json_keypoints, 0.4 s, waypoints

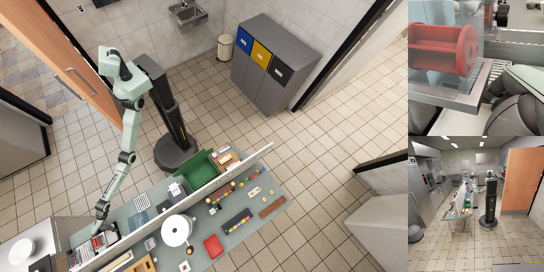R 810 431 32, 11 57 -82, 98 -21 -1, 73, tips 19 -7 149, 20 118 150, 8 54 76, -13 52 68. Base. Camera 167 831 1353, -26 -33 -91, -73 68 -4
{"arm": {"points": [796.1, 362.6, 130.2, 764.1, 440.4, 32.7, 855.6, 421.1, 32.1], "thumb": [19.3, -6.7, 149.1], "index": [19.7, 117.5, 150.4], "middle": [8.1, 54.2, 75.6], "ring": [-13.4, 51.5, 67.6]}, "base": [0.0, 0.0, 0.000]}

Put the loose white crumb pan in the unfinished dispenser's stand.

{"arm": {"points": [795.4, 361.8, 127.6, 771.0, 437.9, 30.0, 847.3, 421.8, 29.5], "thumb": [20.8, 13.2, 152.1], "index": [20.4, 98.0, 153.1], "middle": [8.2, 53.4, 76.3], "ring": [-13.4, 51.1, 67.8]}}
